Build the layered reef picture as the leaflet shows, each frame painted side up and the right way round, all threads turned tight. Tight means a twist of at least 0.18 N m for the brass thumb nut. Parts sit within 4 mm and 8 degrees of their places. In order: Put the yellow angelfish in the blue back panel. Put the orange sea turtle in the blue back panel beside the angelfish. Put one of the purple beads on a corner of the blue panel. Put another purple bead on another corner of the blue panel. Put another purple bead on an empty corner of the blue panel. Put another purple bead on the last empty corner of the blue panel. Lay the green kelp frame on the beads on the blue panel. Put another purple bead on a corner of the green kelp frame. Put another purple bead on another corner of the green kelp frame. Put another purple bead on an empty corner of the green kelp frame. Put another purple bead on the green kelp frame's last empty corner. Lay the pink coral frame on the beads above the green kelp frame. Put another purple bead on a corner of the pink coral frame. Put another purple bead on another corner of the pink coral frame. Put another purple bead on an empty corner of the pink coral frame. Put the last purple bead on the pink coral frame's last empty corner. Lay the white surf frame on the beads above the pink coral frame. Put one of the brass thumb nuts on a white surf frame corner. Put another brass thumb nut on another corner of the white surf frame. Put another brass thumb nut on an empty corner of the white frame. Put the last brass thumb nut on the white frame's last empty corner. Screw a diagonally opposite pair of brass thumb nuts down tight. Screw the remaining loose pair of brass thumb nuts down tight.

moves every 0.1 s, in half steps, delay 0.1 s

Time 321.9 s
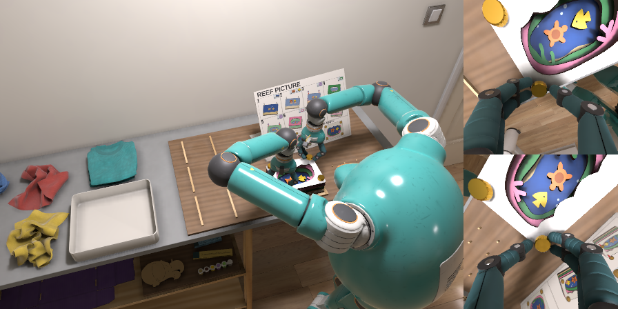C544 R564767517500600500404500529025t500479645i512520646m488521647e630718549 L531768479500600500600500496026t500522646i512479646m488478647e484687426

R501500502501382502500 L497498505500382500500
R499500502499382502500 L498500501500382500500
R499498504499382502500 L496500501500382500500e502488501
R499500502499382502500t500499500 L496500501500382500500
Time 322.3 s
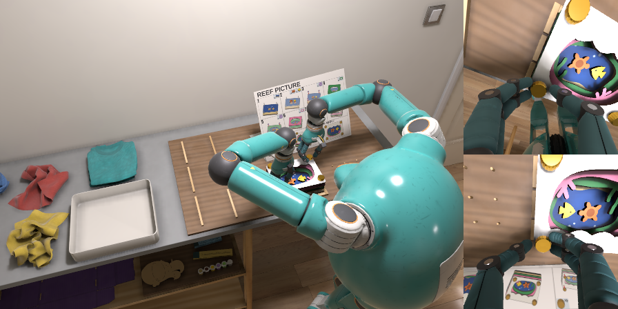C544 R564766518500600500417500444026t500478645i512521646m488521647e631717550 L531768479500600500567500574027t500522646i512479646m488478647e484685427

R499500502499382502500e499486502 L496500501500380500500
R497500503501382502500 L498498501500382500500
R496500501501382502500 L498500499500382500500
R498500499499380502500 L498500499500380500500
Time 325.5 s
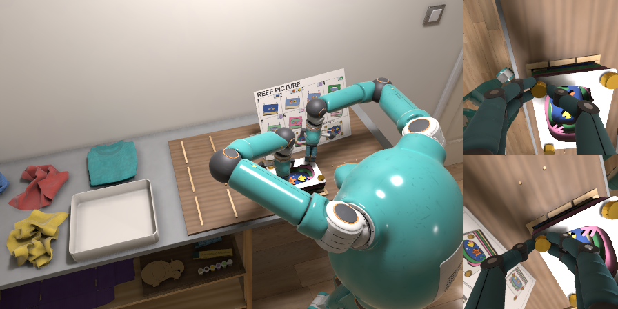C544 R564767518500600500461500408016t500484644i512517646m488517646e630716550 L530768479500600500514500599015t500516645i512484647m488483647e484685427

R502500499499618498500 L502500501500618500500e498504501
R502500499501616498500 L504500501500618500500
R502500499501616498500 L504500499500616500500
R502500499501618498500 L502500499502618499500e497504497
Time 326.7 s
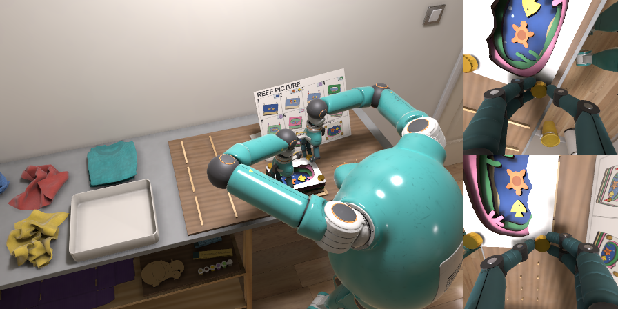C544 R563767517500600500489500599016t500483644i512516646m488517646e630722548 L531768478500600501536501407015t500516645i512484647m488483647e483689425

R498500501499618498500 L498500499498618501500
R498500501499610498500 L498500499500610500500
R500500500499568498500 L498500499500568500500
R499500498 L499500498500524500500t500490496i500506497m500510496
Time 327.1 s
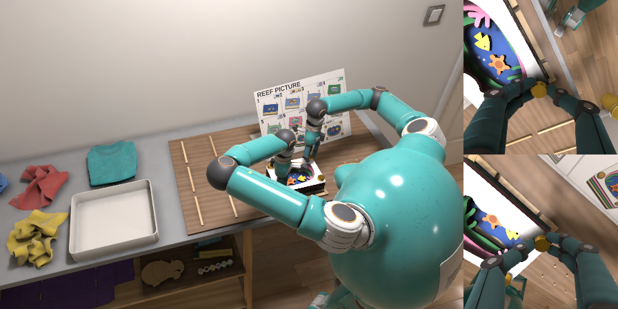C544 R563767518500600500564500577016t500483644i512516646m488517646e629724548 L530768478500600500457500410015t500516645i512484647m488483647e482690425

R499500498500504500500 L500500500t500492497i500505498m500508497
Rt500506498i500495498m500493498
hold
Rt500505499i500496499m500494499 Lt500494498i500504499m500507498
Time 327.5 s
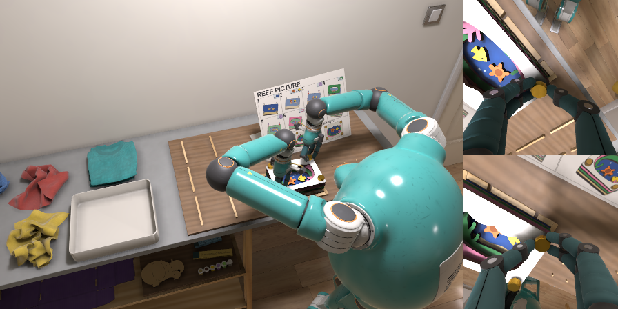C544 R563767518500600500568500573017t500483645i512517646m488517646e629724548 L530768478500600500453500412016t500517645i512484646m488483647e482690425

R499498498500498500500t500502500i500498500m500498500 L500498500t500498499i500501499m500502499
R500498500500490500500t500499500i500501500m500501500 L498496501500490500500t500501500i500499500m500499500
R499498498500450500500t500498499i500502499m500502499 L500496500500450500500t500502500i500498500m500498500e502490501
R501498498501408502500t500498499i500502499m500502499 L502498499500408500500t500503500i500497500m500497500
R502498499499388502500i500501500 L502500499500388500500t500503500i500497500m500497500
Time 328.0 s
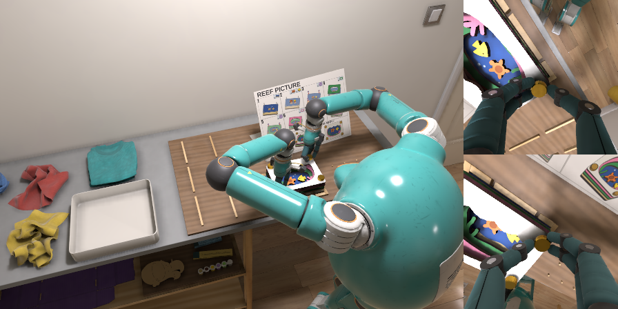C544 R563767517500600500547500588021t500481645i512519646m488519646e629723548 L530768478500600500477500403020t500519646i512482647m488481647e482688425

R502500501499382502500m500501500 L502500499500382500500e503494503
R502500501499382502500 L502500501500382500500t500502500
R504500499499382502500 L503500503500382500500i500499500
R504500501501382502500t500499500i500501500 L503500503500382500500e504492505
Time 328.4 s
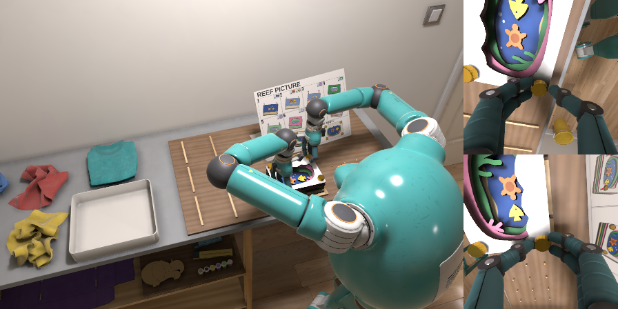C544 R564766517500600500462500593023t500480644i512520646m488520646e630721549 L531768478500600500560500420026t500522646i512479647m488478647e483688426

R502500501501382502500t500498501m500501500e503484503 L502500501500382500500m500500499
R501500502499380502500 L501500502500380500500
R501500504499382502500 L499500504500382500500
R501502504501382502500 L499502504500382500500
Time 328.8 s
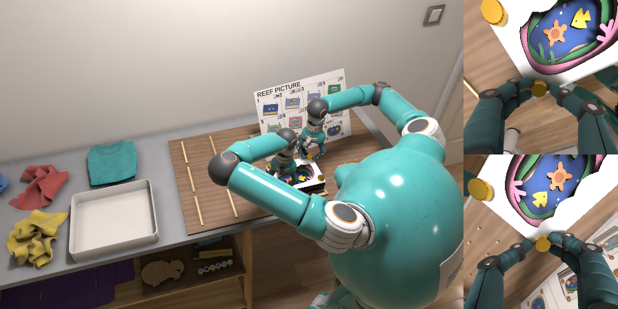C544 R564766517500600500404500529026t500479645i512521646m488521646e631718549 L531768479500600500600500496026t500522645i512479647m488479646e484686426

R501500504501382502500 L499500502502382499500e502490501
R499500502499380502500t500499500 L497498503502380499500
R499498502499382502500 L496498501500382500500
R499498502501382502500 L496500501500382500500
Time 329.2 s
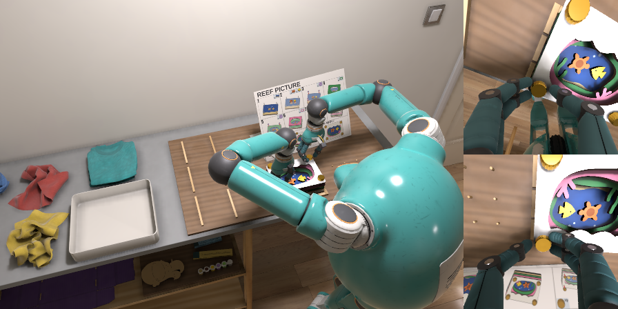C544 R564767518500600500417500444026t500478645i512521646m488521646e631717550 L531768479500600500566500575026t500522645i512479647m488478646e484685427

R499500502501382502500 L498500501500382500500e504490501
R499502502500382500500i500501500 L498500501500382500500
R498500501498382501500 L498500501500382500500
R498502499499382502500 L498502499499382498500e502490499
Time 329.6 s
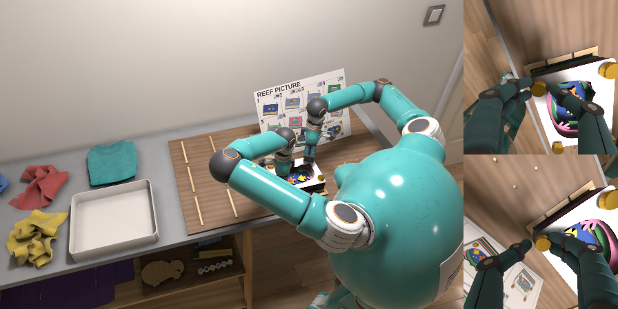C544 R564766519501600500490500400027t500477645i512521646m488521646e630715550 L530767480500600500484500599026t500522645i512479647m488478646e485683427

R496500501499382504500 L497500497500382500500
R498498501501380502500e497486503 L497500497500382500500
R498498499501380502500 L497500497500380500500
R497500497499382502500 L499500498500380500500
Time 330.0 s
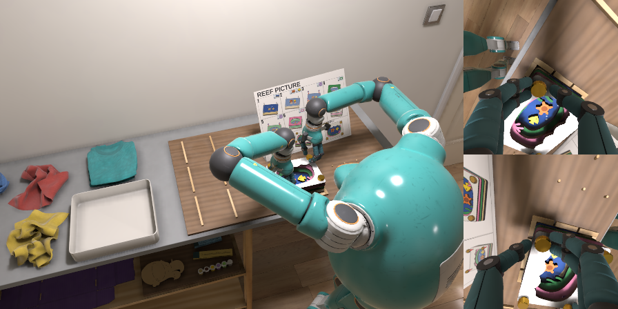C544 R563766519500600500571500430027t500477645i512522646m488521646e630713550 L529768479500600500414500550026t500522645i512479647m488478646e485681426

R497500497499382502500 L501498498500382500500e506486500
R499500498501382502500 L501500498500382500500
R499500498501390502500 L501500498500390500500
R499502498500430500500 L501502498499430498500
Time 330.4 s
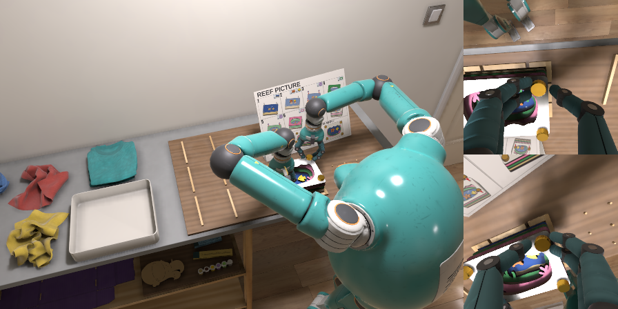C544 R563766518500600500600500510027t500477645i512522646m488521646e629712550 L529768479500600500406500466026t500522645i512479647m488478646e486679426

hold
hold
R502500499 L500500500
Rt500504500i500496500m500497500 Lt500496500i500505500m500504500
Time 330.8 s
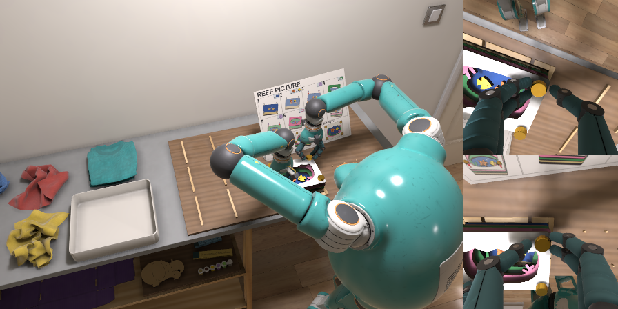C544 R563766518500600501595500530027t500477645i512522646m488521646e629712550 L530768478500600500415500447026t500522645i512479647m488478646e486679426

R500500500498504501500m500496500 L500502500500504500500t500495500
R500502500498506501500t500504500i500496500 L500502500500506500500t500495500i500505500m500504500
R500502500500508500500t500504500i500496500m500496500 L500500500501508502500t500495500i500500499m500504500
R500500500500516500500t500502500i500496500m500501500 L499500498501516502500t500498499i500503499m500501500
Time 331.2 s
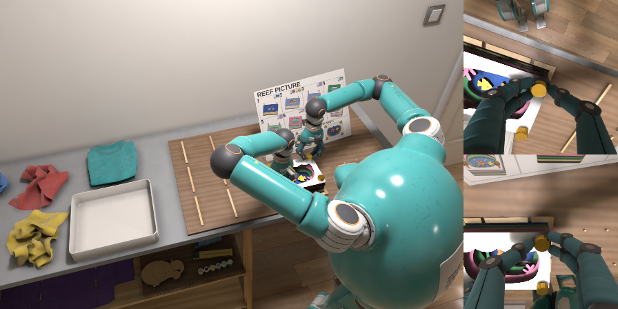C544 R563767518500600500596500527020t500481645i512518646m488518646e630712550 L530768478500600500414500450019t500518646i512482647m488482646e486679426

R500500500500552500500t500501500i500501500m500501500 L498500501500554500500t500494497i500507497m500504498e500500500
R499500502501594498500t500505498i500497499m500496499 L499500502500594500500t500491496i500509497m500507497
R501500502501614498500t500509497i500494498m500492498 L499500502500614500500t500492497
R501500502501618498500t500510496i500493497 L499500502500616500500t500491497i500509498m500507498
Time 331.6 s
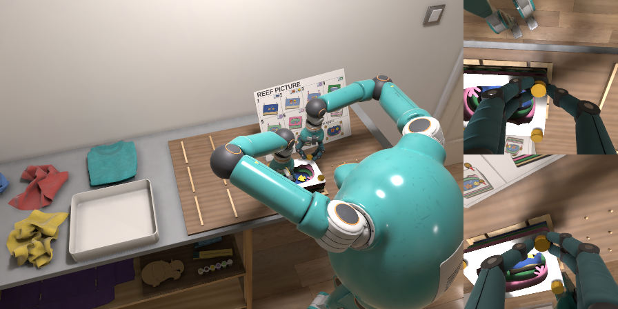C544 R563767518500600500598500479019t500482645i512517646m488519646e630713550 L530768479500600500400500496017t500516645i512483646m488482646e485681426

R501500502501618498500t500510496i500492497m500492497 L499500504500616500500t500490496m500508498e499506502
R501500502499618498500t500511495m500491497 L499500504500618500500t500489495i500510497m500509497
R502500501500616500500i500492497e504500501 L501500504500618500500
R502500501501616498500t500511496m500490497 L501500504501616502500t500489496
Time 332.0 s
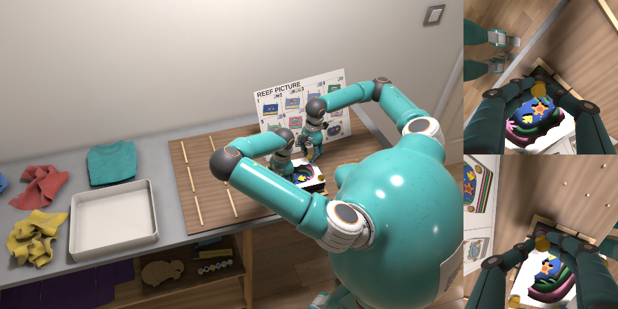C544 R563767519500600500546500411016t500484645i512516646m488518646e630715550 L530768479500600500433501574016t500516645i512483647m488482646e485683426

R502500501501618498500 L501500502501618502500m500510497
R502500499501618498500 L501500502500618500500e500504500
R502500499499616498500 L502500501500616500500
R502500499499618498500 L502500501500618500500
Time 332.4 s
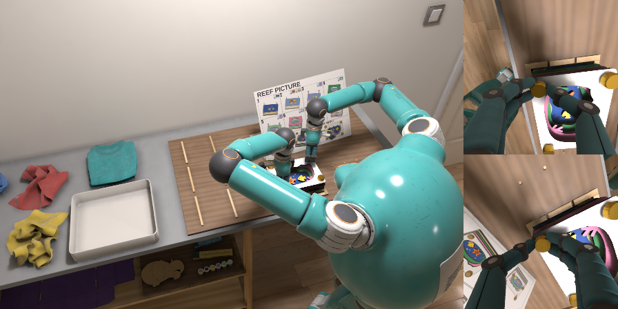C544 R564767518500600501461501408016t500484645i512516646m488518646e631716550 L530768480500600500514500599016t500516645i512483646m488482646e485684427

R502500499501618498500 L502500501500618500500
R500500500501616498500 L502500501502616499500e498504499
R500500500499618498500 L502500499502618499500
R500500500499618498500 L502500499500618500500
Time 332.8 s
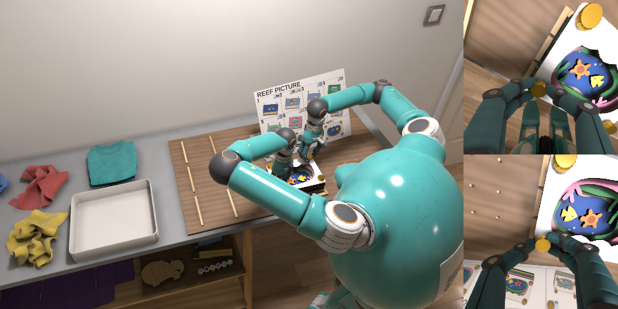C544 R564767518500600500404500471016t500484645i512516646m488518646e631718549 L531768479500600500585500552016t500516645i512484646m488482646e484686427

R500500500501616498500 L502500499500616500500
R500500500501616498500 L500500500500616500500e499502498
R500500500501618498500 L499500498500618500500
R500500500499620498500 L499500498500618500500
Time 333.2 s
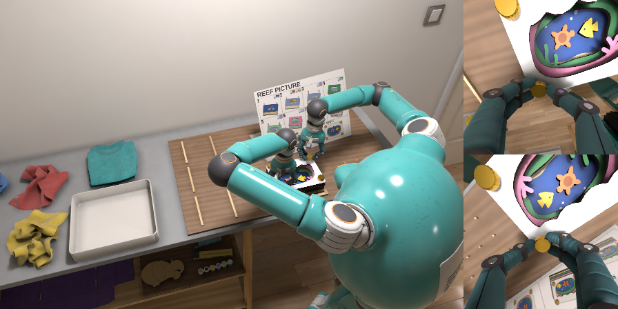C544 R564767517500600500416500554016t500484645i512516646m488517646e630720549 L531768479500600500595500468016t500516645i512484646m488483646e484687426

R500500500499618498500 L499500498500618500500
R500500500499618498500 L499500498500618500500e498502499
R500500500501616496500e496496501 L498500499500616500500
R500500500501618496500e497480503 L498500499500618500500
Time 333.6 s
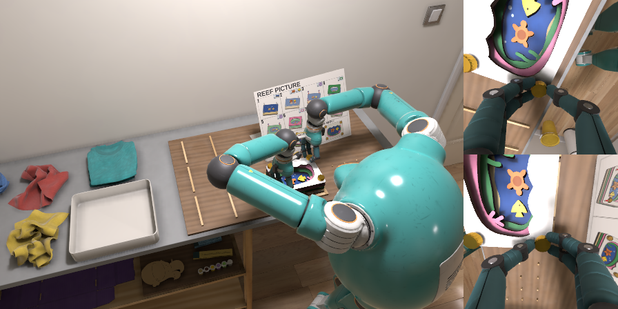C544 R563767517499600500488500599016t500484645i512516646m488517646e629722549 L531768478500600500536500407016t500516645i512484646m488483646e483688425

R498500501501618498500 L498500501500618500500
R500500500499610498500 L498500501500610500500
R500500500499568498500 L498500501500568500500
R502500499500524500500 L500500500500526500500
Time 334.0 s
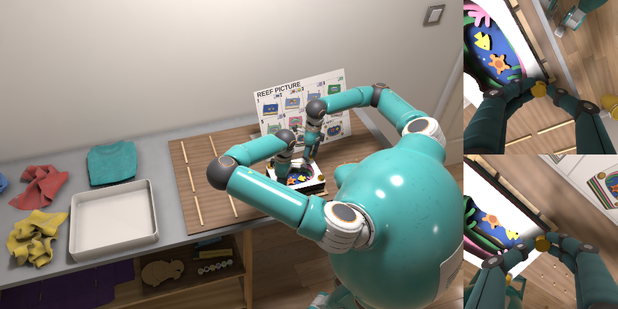C544 R563767518500600500564500577016t500483645i512516646m488517646e629721549 L530768478500600500457500410016t500516645i512484646m488483646e482689424

L500500500
R502500499500500500500t500510496i500493498m500492497
Rt500508497i500495499m500494498 Lt500491497i500506498m500507498
R500498500t500503499i500498499m500498499 L500498500500498500500t500497499i500502499m500502499
R500496500500490500500t500499500i500501500m500501500 L500496500500490500500t500501500i500499500m500499500
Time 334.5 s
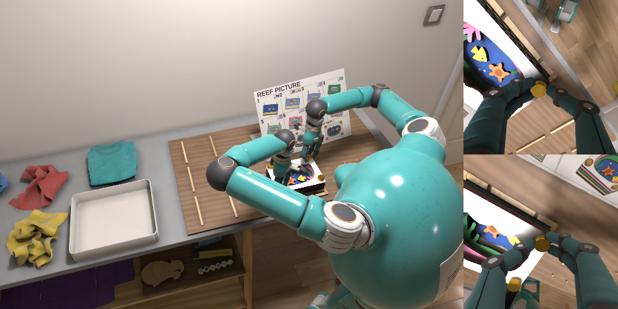C544 R563767518500600500568500573017t500483645i512516646m488517646e629721549 L530768478500600500453500412016t500517645i512484646m488483646e482689424

R502498499498450501500t500498500i500502500m500502500 L500498500500450500500t500502500i500498500m500498500
R501498498499406502500t500497500i500503500m500503500 L502498501500408500500t500503500i500497500m500497500e504490505
R501498498499386502500 L502500501500388500500t500503500i500497500m500497500
R504500499501382502500m500501500e501484504 L504500501500382500500m500499500
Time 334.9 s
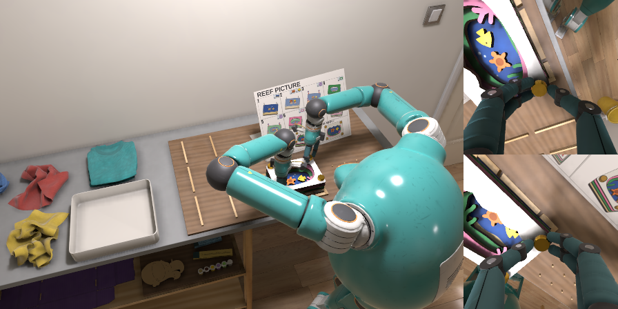C544 R563767517500600500527500596023t500480645i512519646m488520646e629720549 L530768478500600500498500400022t500520646i512481647m488480646e483688425

R502500501501384502500 L502500501500382500500t500502500
R502500501499382502500t500499500i500501500 L502500501500380500500e505492503
R502500501499382502500 L502502501499382498500
R502500501499380502500t500499500i500501500m500501500 L503500503499382498500m500499500
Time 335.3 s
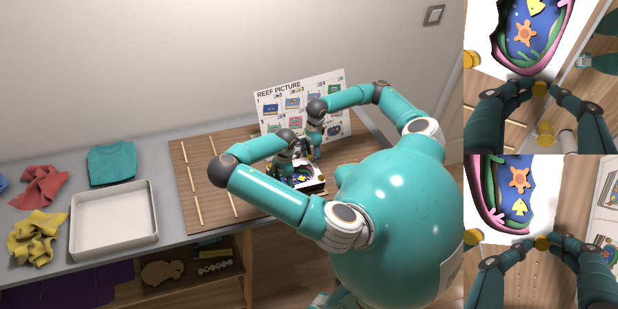C544 R564766517500600500443500582025t500479646i512520646m488521646e630717549 L531768479500600500576501435026t500522646i512479647m488479646e484687426

R502502501501380502500t500499500 L501502502499380498500e504494505
R503500503501382502500i500501500 L499498504500382500500
R502498501499382502500 L499498502500382500500
R501498502499382502500 L499500502500382500500
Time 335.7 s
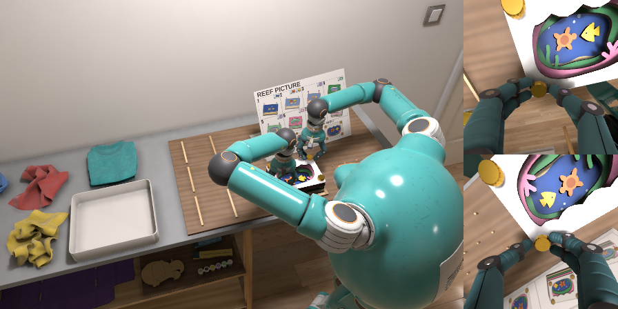C544 R564767518500600500400500507027t500478646i512521646m488522647e631716550 L531768479500600500598500518026t500522646i512479647m488478646e484686426

R499500504501382502500 L497500503500382500500e505490503
R499500504501382502500 L497500503500382500500
R499500502500382500500 L496500501500380500500
R498502501500382500500 L498500499498382501500
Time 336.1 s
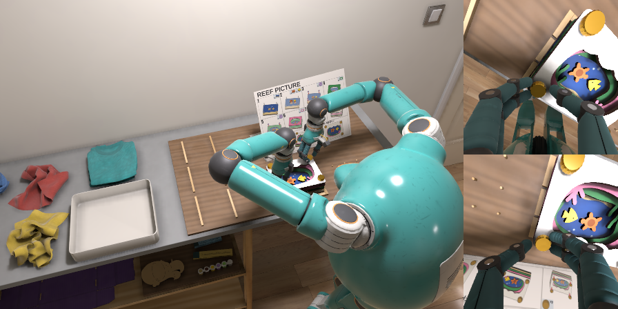C544 R564766518500600500431500427027t500478646i512521646m488522647e631714550 L530768480500600500549500587027t500522646i512479647m488478647e484684426

R496500501499382502500e499488502 L496500499500382500500e502488501
R497500503499382502500 L498500499500382500500
R498500501499382502500 L498500499500382500500
R498498499499380502500 L498500499500382500500
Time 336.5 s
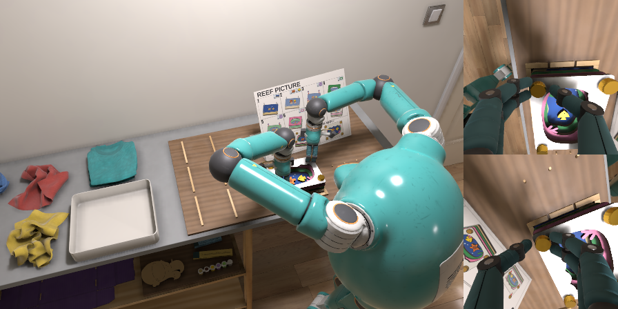C544 R564767519500600500513500401027t500478646i512521646m488522647e630712550 L530768479500600500463500593027t500522646i512479647m488478647e485683427

R498500499501382502500 L498500499500382500500e504486499
R498500499501382502500 L499500496500380500500
R498500499499382502500 L499498498500382500500
R497502497499380502500 L501500496499382498500
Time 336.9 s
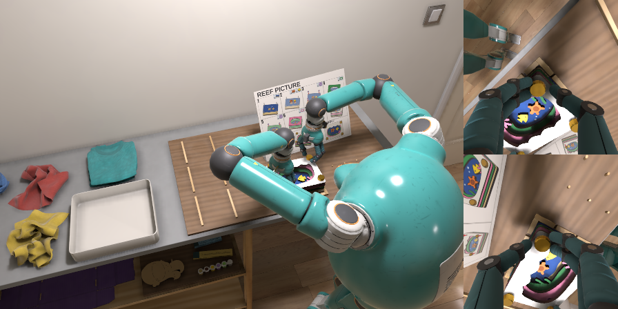C544 R563766519500600500584500446027t500478646i512521646m488522647e630712550 L529768479500600500405500530027t500522646i512479647m488478647e485680426

R499500496499380502500 L501500498500380500500e504486501
R499500496501390502500 L501500498500388500500
R500500500501430502500 L502500499500430500500
R500500500500474500500 L499502498500476500500
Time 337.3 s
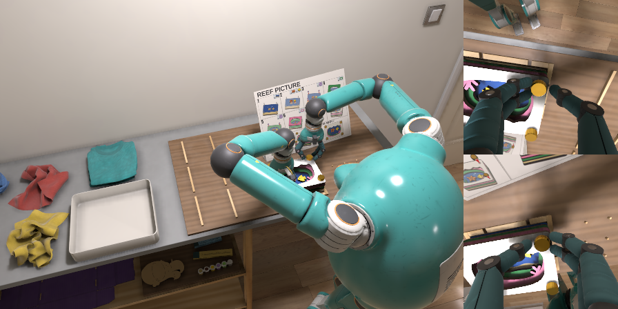C544 R563767518500600500597500526027t500478646i512521646m488522647e629711550 L530768478500600500413500451027t500522646i512479647m488478647e486678427

hold
hold
R499500498500506500500t500504500i500497500m500496500 L500500500500504500500t500495500i500505500m500504500
R499500498500508500500t500505500i500496500m500495500 L499500498500506500500m500505500
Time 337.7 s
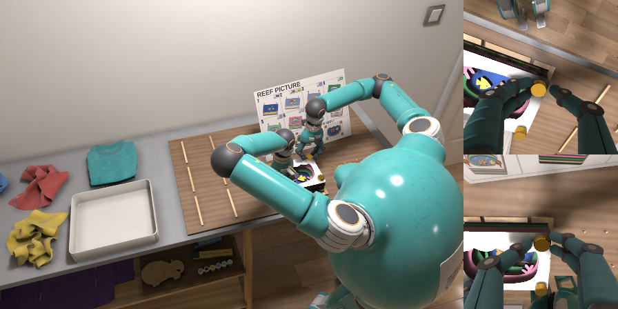C544 R563767518500600500595500530027t500478646i512521646m488522647e629711550 L530768478500600500415500447026t500522646i512479647m488478647e486678427

R500500500500508500500t500505500i500496500 L499500498500508500500t500495500i500505500
R500500500500516500500t500505500i500496500m500495500 L500500500500516500500t500495500i500500499m500501500
R500500500500552500500t500501500i500499500m500499500e502494501 L498500501500554500500t500499499i500502499
R501500502500592500500t500510496i500493498m500492497 L499500502500594500500t500490496i500510497m500509497
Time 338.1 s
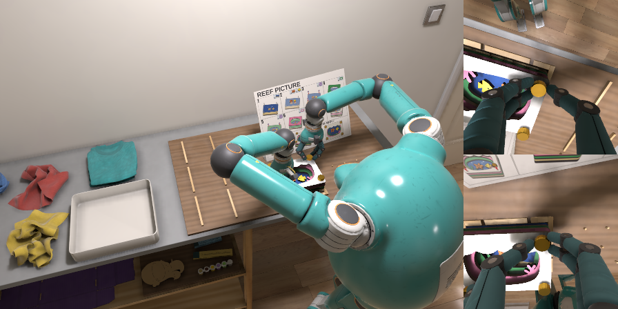C544 R563767518500600500598500518019t500482646i512518647m488518647e629711550 L530768478500600500409500458019t500517646i512481647m488481647e486679426

R501500502499612498500t500520490i500486494m500485493 L499500502500614500500t500481491i500517494m500516494e498508501
R501500504501614498500t500526486i500481492m500479491 L499500502500618500500t500481491i500517494m500517494
R501498504501614498500m500481492 L499500502500620500500t500479490i500518493m500518493
R501498502501616498500i500481493m500480492 L499500502500618500500t500477488i500519492m500519492
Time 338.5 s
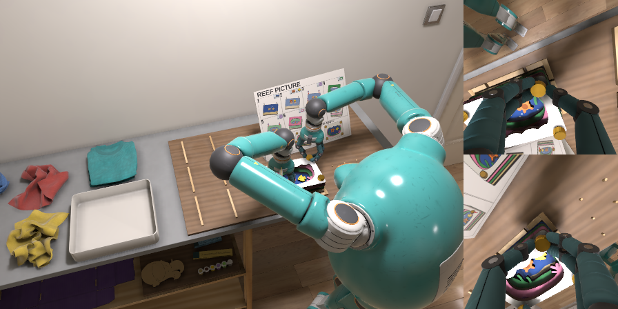C544 R563767518500600500581500441015t500484645i512516646m488517646e630712550 L529768479500600500408500540015t500515645i512483646m488482646e485682426

R502498501501616498500t500524488i500481492 L501500504501618502500t500476488i500520492m500520492e501504502
R502498501501616498500 L501500504501618502500
R502498501499614498500 L502498501500618500500
R502500501499614498500 L502500501500618500500
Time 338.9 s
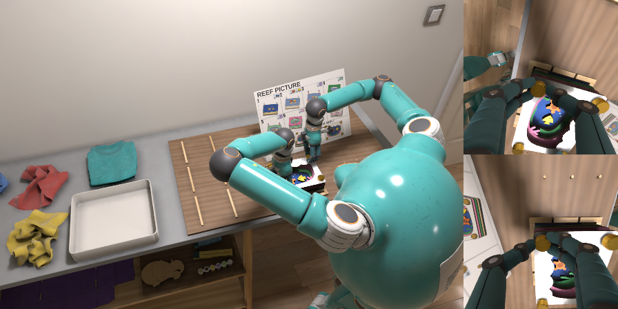C544 R563767518500600500507500400015t500485645i512516646m488517646e630713550 L530768479500600500472500596015t500515645i512484646m488482646e485684426

R502498501501614498500 L502500501500618500500e499504502
R502498499501616498500 L502498501500618500500
R502498499501614498500 L502498501500616500500
R502498499501614498500 L502500499502618499500e499502498
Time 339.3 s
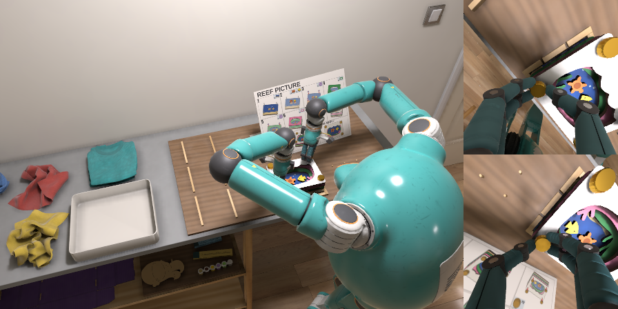C544 R564767518500600500429500429015t500485645i512516646m488517646e630715550 L530768480500600499556501583014t500515645i512484646m488482646e484685427

R502500499501614498500 L502500499502618499500
R502500499501614498500 L502498499500618500500
R502500499499614498500 L501500498500618500500
R501498498499612498500 L499500498502614499500
